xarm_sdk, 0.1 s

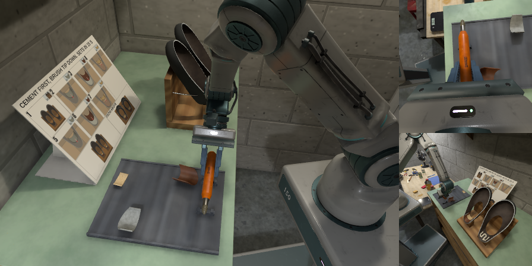R 358 -162 90, 19 57 -80, 95 -31 0, 25. Camera 501 311 665, -17 -73 -66, -98 19 4
arm.set_servo_cartesian([357.9, -161.9, 89.6, 179.9, -37.2, 72.0])
arm.set_gripper_position(193)

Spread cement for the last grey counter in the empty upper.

arm.set_servo_cartesian([363.6, -142.4, 54.1, 180.3, -41.5, 71.8])
arm.set_gripper_position(1)
